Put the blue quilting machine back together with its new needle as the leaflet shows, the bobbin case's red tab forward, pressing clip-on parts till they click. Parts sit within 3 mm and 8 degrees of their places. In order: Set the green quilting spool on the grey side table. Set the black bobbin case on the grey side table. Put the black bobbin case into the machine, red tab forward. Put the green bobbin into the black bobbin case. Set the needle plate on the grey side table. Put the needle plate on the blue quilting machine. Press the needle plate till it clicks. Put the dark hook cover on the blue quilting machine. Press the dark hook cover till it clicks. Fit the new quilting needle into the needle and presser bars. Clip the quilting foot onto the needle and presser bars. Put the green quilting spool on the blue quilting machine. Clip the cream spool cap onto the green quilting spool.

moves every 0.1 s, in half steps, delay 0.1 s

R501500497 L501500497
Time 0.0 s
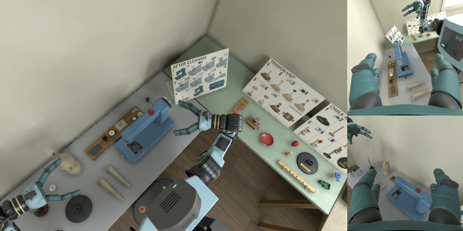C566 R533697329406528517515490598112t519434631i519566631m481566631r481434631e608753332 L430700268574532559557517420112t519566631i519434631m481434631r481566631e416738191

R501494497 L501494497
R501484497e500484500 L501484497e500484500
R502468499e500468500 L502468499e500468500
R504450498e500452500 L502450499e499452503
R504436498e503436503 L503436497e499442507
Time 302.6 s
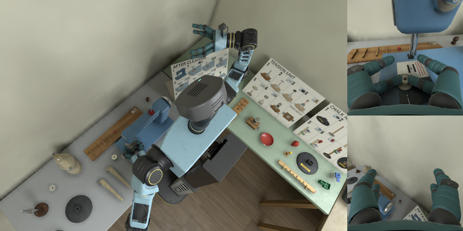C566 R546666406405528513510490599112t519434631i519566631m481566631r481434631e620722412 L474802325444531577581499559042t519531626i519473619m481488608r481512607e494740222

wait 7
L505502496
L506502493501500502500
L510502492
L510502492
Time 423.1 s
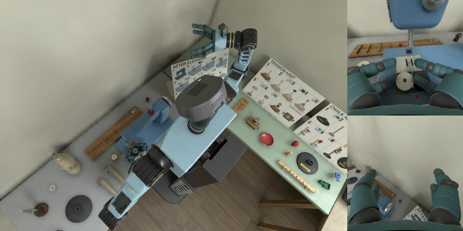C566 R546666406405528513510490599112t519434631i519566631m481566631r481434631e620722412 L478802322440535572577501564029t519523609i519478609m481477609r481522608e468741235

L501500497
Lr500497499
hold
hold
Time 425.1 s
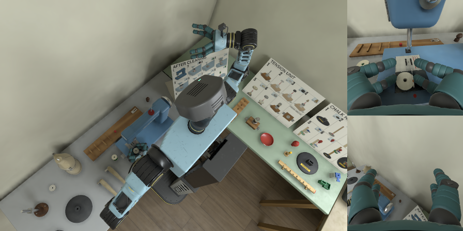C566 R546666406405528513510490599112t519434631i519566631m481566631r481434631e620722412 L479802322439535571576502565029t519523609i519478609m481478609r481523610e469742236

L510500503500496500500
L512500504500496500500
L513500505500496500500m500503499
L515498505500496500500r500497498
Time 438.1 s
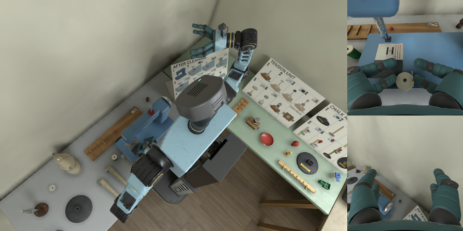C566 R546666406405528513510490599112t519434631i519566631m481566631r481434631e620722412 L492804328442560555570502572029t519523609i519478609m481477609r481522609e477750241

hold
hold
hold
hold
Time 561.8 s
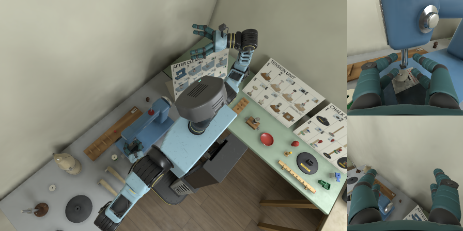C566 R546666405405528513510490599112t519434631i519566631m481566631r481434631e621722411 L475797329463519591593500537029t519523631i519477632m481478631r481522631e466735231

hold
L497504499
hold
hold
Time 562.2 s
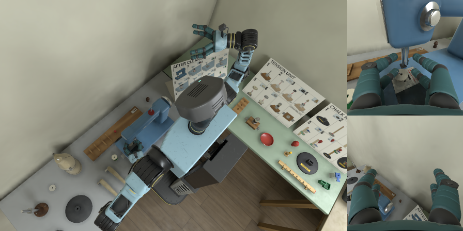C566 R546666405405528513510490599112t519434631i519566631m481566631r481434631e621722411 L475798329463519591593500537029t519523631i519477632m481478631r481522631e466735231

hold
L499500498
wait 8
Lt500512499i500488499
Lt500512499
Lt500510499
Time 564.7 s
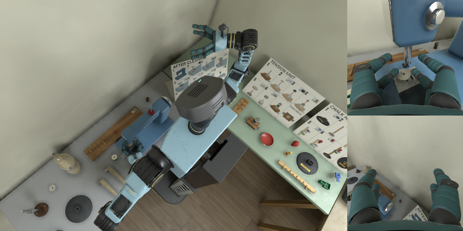C566 R546666405405528513510490599112t519434631i519566631m481566631r481434631e621722411 L474797327463515592593499537052t519534631i519465631m481478631r481522631e466735231

L499500492508500503500
L500500496
hold
hold
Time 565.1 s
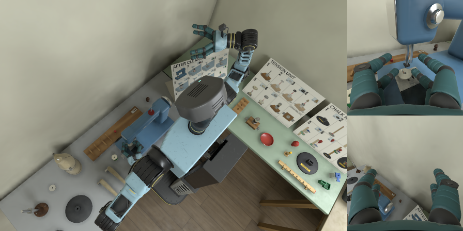C566 R546666405405528513510490599112t519434631i519566631m481566631r481434631e621722411 L474798326463512592593499537052t519534631i519465631m481478631r481522631e466736231

hold
Lm500505500r500495500
hold
hold
hold
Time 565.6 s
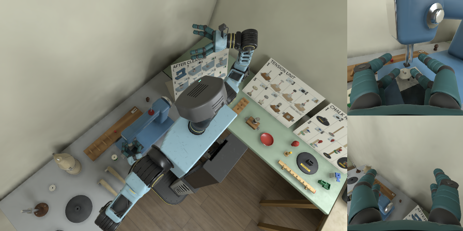C566 R546666405405528513510490599112t519434631i519566631m481566631r481434631e621722411 L474798326463512592593499537052t519534631i519465631m481482631r481518631e466736231

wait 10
L501500497503500501500
L501500497506500504500
L501502497509500505500
L501502497509500505500
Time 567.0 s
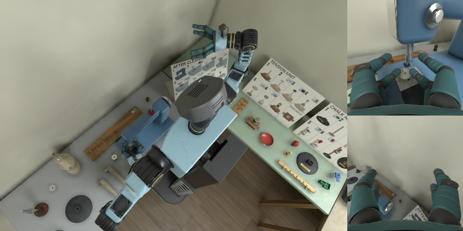C566 R546666405405528513510490599112t519434631i519566631m481566631r481434631e621722411 L474798326463509592593500537052t519534631i519465631m481483631r481517631e466736232

hold
L502500499
hold
hold
hold
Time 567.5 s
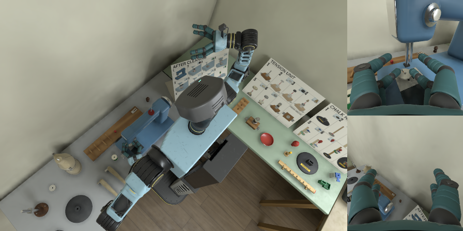C566 R546666405405528513510490599112t519434631i519566631m481566631r481434631e621722411 L474798326463506593593500537052t519534631i519465631m481483631r481517631e467737232

Lm500502500r500498500
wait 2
Lm500502500r500498500
hold
Lm500502500r500498500
Lm500502500
Lr500498500
L501500497502500499500m500502500
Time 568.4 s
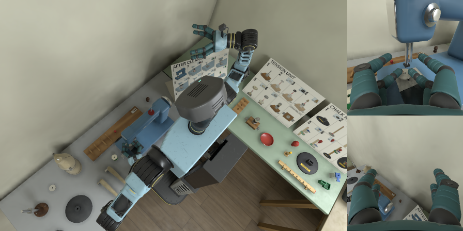C566 R546666405405528513510490599112t519434631i519566631m481566631r481434631e621722411 L474798326463506593593500537052t519534631i519465631m481487631r481514631e467737232

Lr500498500
hold
hold
hold
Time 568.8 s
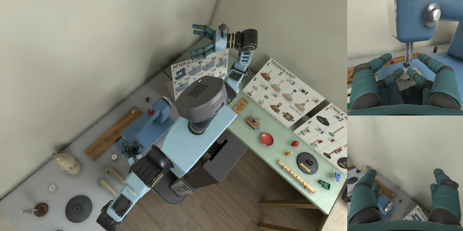C566 R546666405405528513510490599112t519434631i519566631m481566631r481434631e621722411 L474798326463506593593500537052t519534631i519465631m481488631r481512631e467738232

hold
L500498500
hold
hold
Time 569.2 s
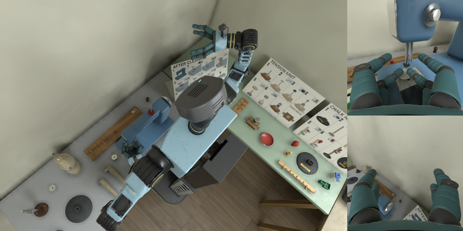C566 R546666405405528513510490599112t519434631i519566631m481566631r481434631e621722411 L474798326463506593593500537052t519534631i519465631m481488631r481511631e467737232

hold
Lm500505498r500495498
hold
hold
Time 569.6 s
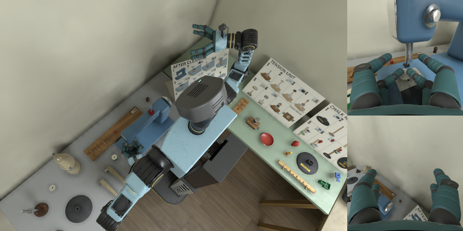C566 R546666405405528513510490599112t519434631i519566631m481566631r481434631e621722411 L474798326463506593593500537052t519534631i519465631m481490630r481510630e467737232

Lm500504499r500496499
Lr500496499
Lm500504499
Lm500505498r500495498
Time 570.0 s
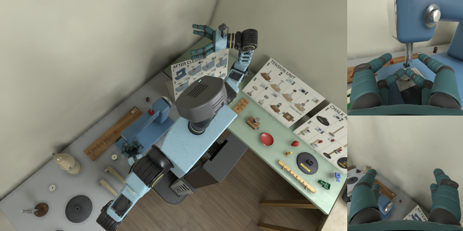C566 R546666405405528513510490599112t519434631i519566631m481566631r481434631e621722411 L474798326463506593593500537052t519534631i519465631m481492630r481507629e467737232

hold
hold
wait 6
Lt500509500
Lt500508501
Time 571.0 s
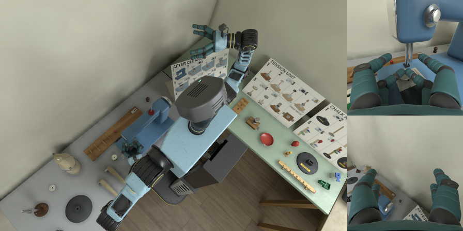C566 R546666405405528513510490599112t519434631i519566631m481566631r481434631e621722411 L474798326463506593593500537052t519534631i519465631m481493629r481507629e467737232

hold
Lt500504501
Lt500504501
Lt500504501
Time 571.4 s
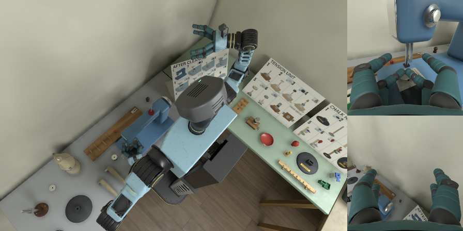C566 R546666405405528513510490599112t519434631i519566631m481566631r481434631e621722411 L474798326463506593593500537061t519543632i519465631m481493629r481507629e467737232

Lt500504500
hold
hold
Lt500503500
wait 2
Lt500503500
hold
Lt500503500
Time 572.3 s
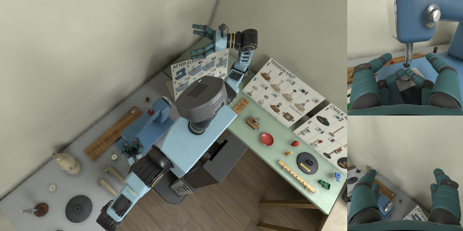C566 R546666405405528513510490599112t519434631i519566631m481566631r481434631e621722411 L474798326463506593593500537071t519552632i519465631m481493629r481507629e467737232

hold
hold
hold
Lt500502500
hold
Lt500502500
Lt500502500
Lt500502500
Lt500502500
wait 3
Lt500503500
hold
hold
Lt500503500
Lt500504499
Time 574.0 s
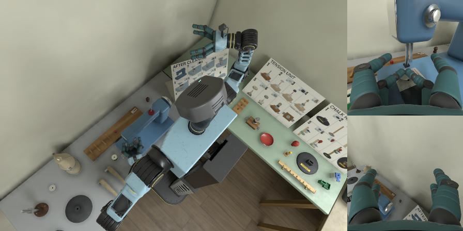C566 R546666405405528513510490599112t519434631i519566631m481566631r481434631e621722411 L474798326463506593593500537081t519563632i519465631m481493629r481507629e467737232

Lt500504499
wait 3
L500500500496500502500
L500498500494498500500
L500496500492498501500
L501496502491498499500
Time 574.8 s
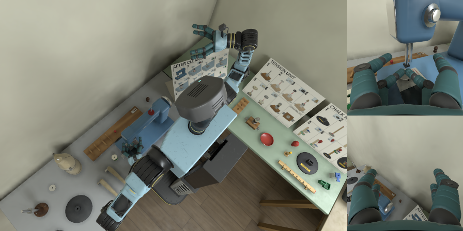C566 R546666405405528513510490599112t519434631i519566631m481566631r481434631e621722411 L474798326462508592593501538083t519565631i519465631m481493629r481507629e467737232

L501494502492500501500e491490499
L501496502491498499500e492492501
L501494502491500499500
L501496502490500497500
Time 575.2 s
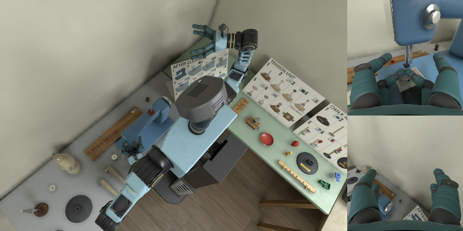C566 R546666405405528513510490599112t519434631i519566631m481566631r481434631e621722411 L474797327462511592592503538083t519565631i519465631m481493629r481507629e466736232

L500496500490500497500
L498494501490500497500
L498494501490500497500
L498494501492500497500
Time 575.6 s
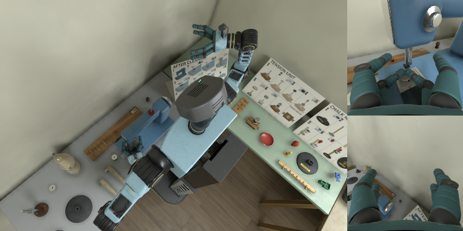C566 R546666405405528513510490599112t519434631i519566631m481566631r481434631e620722411 L474796327462518591592504538083t519565631i519465631m481493629r481507629e465734231

L500496500494500496500
hold
hold
hold
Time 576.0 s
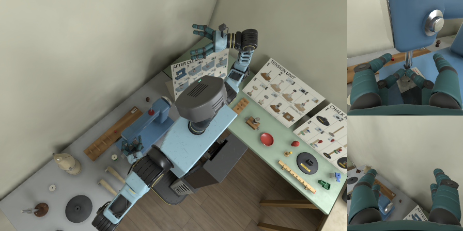C566 R546666405405528513510490599112t519434631i519566631m481566631r481434631e620722411 L474796327462521590592503538083t519565631i519465631m481493629r481507629e464732230

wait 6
L497500499
hold
L496500500502500499500
L496500500
hold
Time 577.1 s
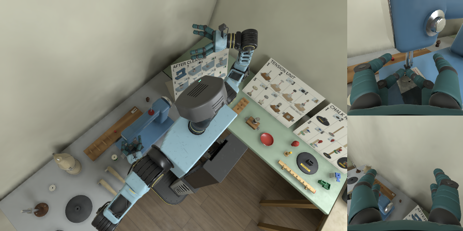C566 R546666405405528513510490599112t519434631i519566631m481566631r481434631e621722411 L473796327462521590592503538083t519565631i519465631m481493629r481507629e464732230

L497500499
hold
hold
L499498498499500498500
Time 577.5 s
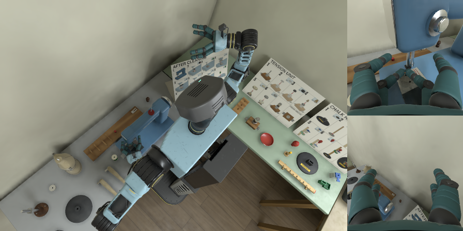C566 R546666405405528513510490599112t519434631i519566631m481566631r481434631e621722411 L473796327462521590592502538083t519565631i519465631m481493629r481507629e464732231

L502496499
hold
L503494501497500499500
L502494499
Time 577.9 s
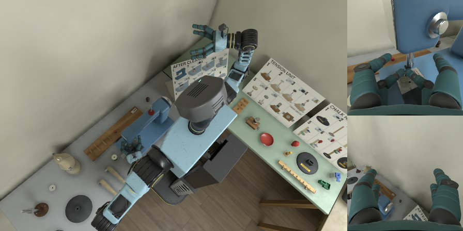C566 R546666405405528513510490599112t519434631i519566631m481566631r481434631e621722411 L473796327462522590592502538083t519565631i519465631m481493629r481507629e464732230

L502494499
L501494497
L501492497
L501492497
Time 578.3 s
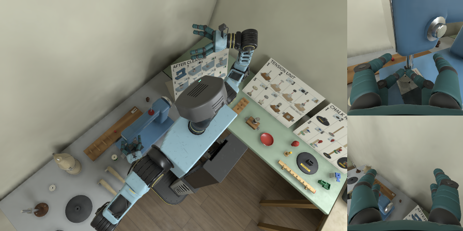C566 R546666405405528513510490599112t519434631i519566631m481566631r481434631e621722411 L473794327462523590592502538083t519565631i519465631m481493629r481507629e463731230

L501492497
hold
hold
hold
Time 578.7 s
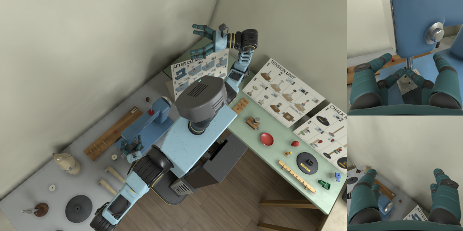C566 R546666405405528513510490599112t519434631i519566631m481566631r481434631e621722411 L473794327462523590592502538083t519565631i519465631m481493629r481507629e463730230

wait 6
L503500497499504498500
L505498496497508499500
L506498493495510498500
L506498493495512498500
L507498495494508496500
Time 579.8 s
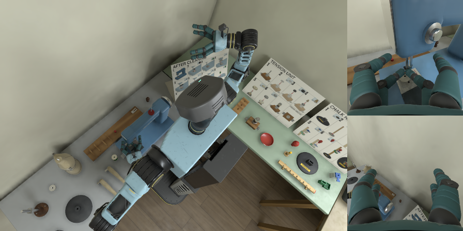C566 R546666405405528513510490599112t519434631i519566631m481566631r481434631e621722411 L474794327465524591594502535083t519565631i519465631m481493629r481507629e462729229

L508498499494506496500
L509498501493502494500
L510498503493502492500
L508498503492500490500
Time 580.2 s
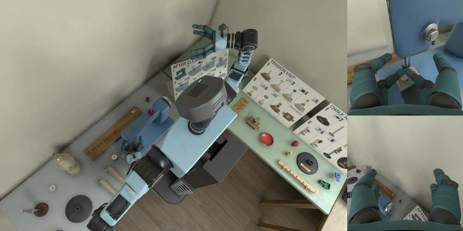C566 R546666405405528513510490599112t519434631i519566631m481566631r481434631e620722411 L475793327470529591595500532083t519565631i519465631m481493629r481507629e461727229

L506498504493502488500
L506498504492502486500
L506500504492502486500
L504502505492500486500
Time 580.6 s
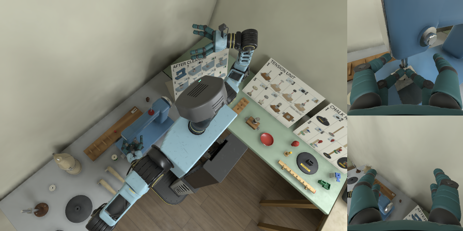C566 R546666405405528513510490599112t519434631i519566631m481566631r481434631e621722411 L476793327472534590595496531083t519565631i519465631m481493629r481507629e460725228

L502504504493500488500
L499504503493500488500
L498504501494502490500
L496504502494502490500
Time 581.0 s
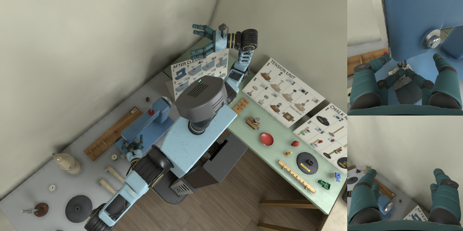C566 R546666405405528513510490599112t519434631i519566631m481566631r481434631e621722411 L476794328475539588595491531083t519565631i519465631m481493629r481507629e460724228

L496504502494502490500
L497504503493500492500
L498502505
L498500505497500497500
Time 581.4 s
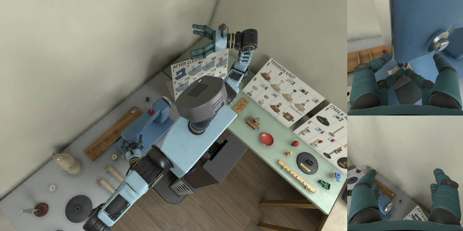C566 R546666405405528513510490599112t519434631i519566631m481566631r481434631e621722411 L476795329478545587594486531083t519565631i519465631m481493629r481507629e459723229

L500500504497500499500
hold
L501500502
hold
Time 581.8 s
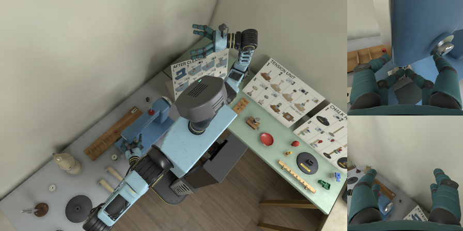C566 R546666405405528513510490599112t519434631i519566631m481566631r481434631e621722411 L476795329478546586594486531083t519565631i519465631m481493629r481507629e459723229

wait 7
L500498500
L499498503
L499498503503500501500
L500500504
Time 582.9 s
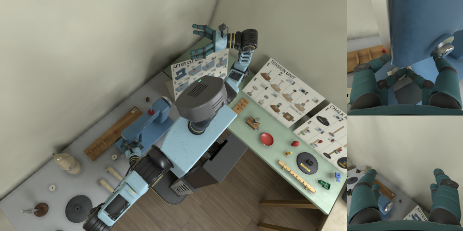C566 R546666405405528513510490599112t519434631i519566631m481566631r481434631e621722411 L475795330478546586594486531083t519565631i519465631m481493629r481507629e459723229

L499500503
L499500503
hold
hold
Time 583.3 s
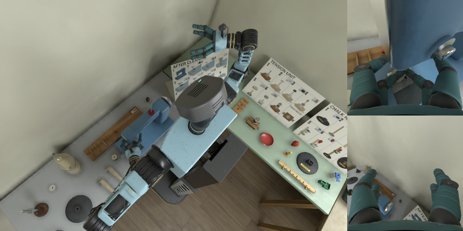C566 R546666405405528513510490599112t519434631i519566631m481566631r481434631e621722411 L475795331478545586594486531083t519565631i519465631m481493629r481507629e459724229

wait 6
L500498500
hold
L500496500
hold
L502496499
L502496499501500502500
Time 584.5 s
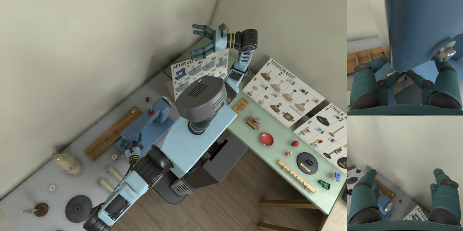C566 R546666405405528513510490599112t519434631i519566631m481566631r481434631e621722411 L475795331478545586594486531083t519565631i519465631m481493629r481507629e459724229

hold
hold
hold
hold
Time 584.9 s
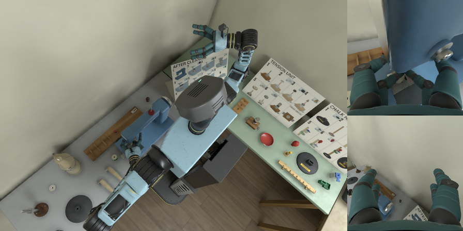C566 R546666405405528513510490599112t519434631i519566631m481566631r481434631e621722411 L475794331478545586594487531083t519565631i519465631m481493629r481507629e459724229

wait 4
L499498498
hold
L499496498499500503500
hold
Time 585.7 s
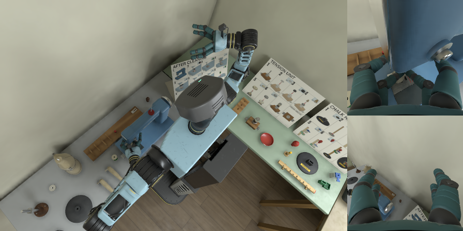C566 R546666405405528513510490599112t519434631i519566631m481566631r481434631e621722411 L475794331478545586594487531083t519565631i519465631m481493629r481507629e459724229

hold
L501498497499500503500
hold
hold
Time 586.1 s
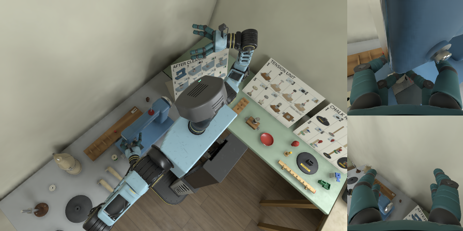C566 R546666405405528513510490599112t519434631i519566631m481566631r481434631e621722411 L475794331477545586594489531083t519565631i519465631m481493629r481507629e459724229

hold
hold
hold
hold
hold
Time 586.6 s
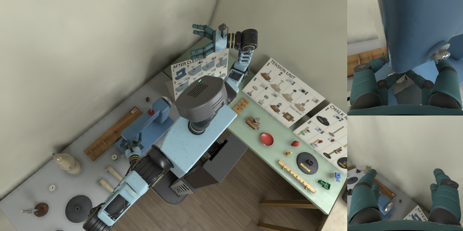C566 R546666405405528513510490599112t519434631i519566631m481566631r481434631e621722411 L475794331477545586594489531083t519565631i519465631m481493629r481507629e459724229

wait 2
L500500500499500503500
L503500501498500505500
L503500501497500508500
L502500499497500508500
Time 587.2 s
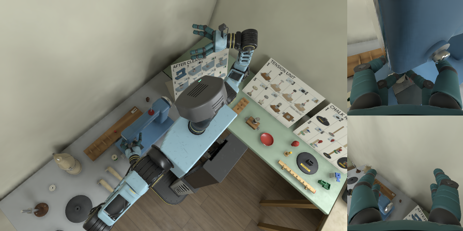C566 R546666405405528513510490599112t519434631i519566631m481566631r481434631e621722411 L475794331476546586594491531083t519565631i519465631m481493629r481507629e459724229

L502500499497500508500
L502500499497500508500
L502500499497500508500
hold
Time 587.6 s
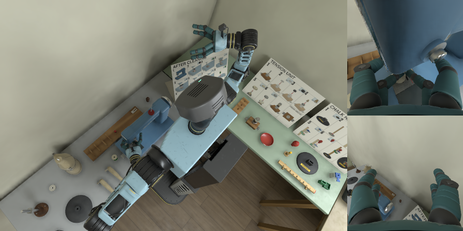C566 R546666405405528513510490599112t519434631i519566631m481566631r481434631e621722411 L475794331474546585595496531083t519565631i519465631m481493629r481507629e459725229

hold
L502498499499500503500
hold
hold
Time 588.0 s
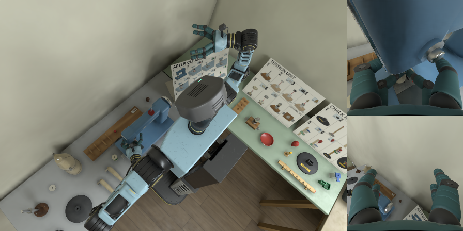C566 R546666405405528513510490599112t519434631i519566631m481566631r481434631e621722411 L475794331473546584595498531083t519565631i519465631m481493629r481507629e459725230

hold
hold
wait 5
Lt500501500m500498500r500502500
hold
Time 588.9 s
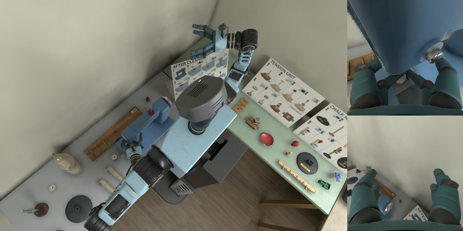C566 R546666405405528513510490599112t519434631i519566631m481566631r481434631e621722411 L475794331473546584595498531083t519565631i519465631m481493629r481507629e459725230

hold
Lm500498500r500502500
hold
Lm500498500r500502500
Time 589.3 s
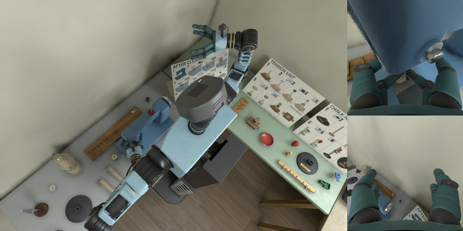C566 R546666405405528513510490599112t519434631i519566631m481566631r481434631e621722411 L475794331473546584595498531084t519566631i519465631m481490630r481509629e459725230

Lm500497500r500503500
Lm500497501r500503501
Lm500496501r500504501
Lm500496501r500504501
hold
Lm500497501r500503501
Lm500497501r500504501
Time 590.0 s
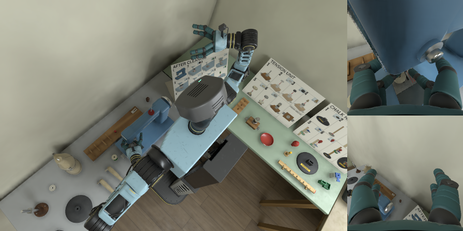C566 R546666405405528513510490599112t519434631i519566631m481566631r481434631e621722411 L475794331473546584595498531084t519566631i519465631m481483631r481517631e459725230

Lm500497500
Lm500497500r500503500
Lr500503500
Lm500497500r500503500
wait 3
Lm500497500r500503500
Lm500497500
Lm500497500
Lm500497500r500503500
